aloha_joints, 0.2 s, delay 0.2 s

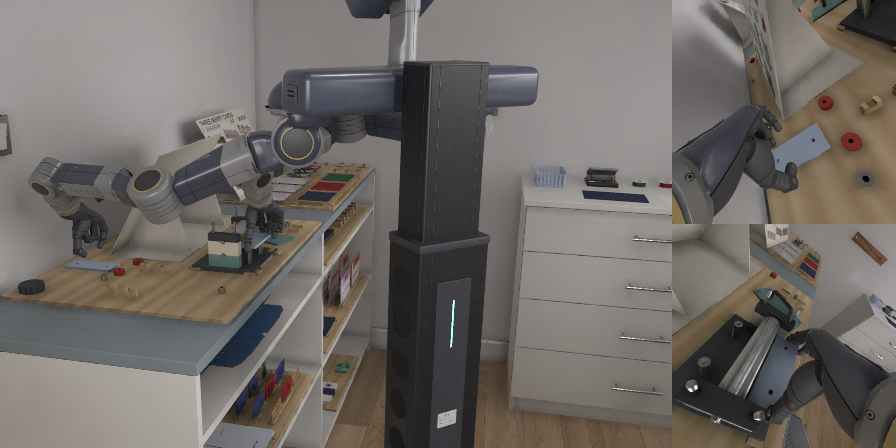R joints -40 88 -108 63 68 -102 146, 364 197 68, 11 7 -99, 76 -65 4, 96, tips 15 -17 120, 21 113 121, 4 113 123, -13 103 122, -28 102 103. L joints 65 71 -58 31 90 -82 -82, 506 565 47, 0 0 -100, -77 64 0, 36, tips 16 -12 113, 15 -82 113, 6 -44 75, -10 -40 66, -21 -39 59. Torso joints 590. Base. Camera -1162 776 569, 85 -45 -27, -46 -89 1
[1.135, 1.233, -1.008, 0.546, 1.567, -1.436, -1.432, 0.37, 0.016, -0.012, 0.113, 0.015, -0.082, 0.113, 0.006, -0.044, 0.075, -0.010, -0.040, 0.066, -0.021, -0.039, 0.059, -0.691, 1.537, -1.880, 1.108, 1.186, -1.777, 2.556, 1.00, 0.015, -0.017, 0.120, 0.021, 0.113, 0.121, 0.004, 0.113, 0.123, -0.013, 0.103, 0.122, -0.028, 0.102, 0.103, 0.590, 0.000, 0.000, 0.000]

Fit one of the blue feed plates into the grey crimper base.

[1.132, 1.234, -1.007, 0.539, 1.567, -1.436, -1.435, 0.37, 0.015, -0.012, 0.113, 0.015, -0.082, 0.113, 0.006, -0.044, 0.074, -0.010, -0.040, 0.065, -0.021, -0.039, 0.059, -0.694, 1.527, -1.882, 1.098, 1.179, -1.771, 2.554, 1.00, 0.014, -0.004, 0.122, 0.020, 0.094, 0.127, 0.004, 0.098, 0.125, -0.013, 0.103, 0.122, -0.028, 0.102, 0.104, 0.590, 0.000, 0.000, 0.000]
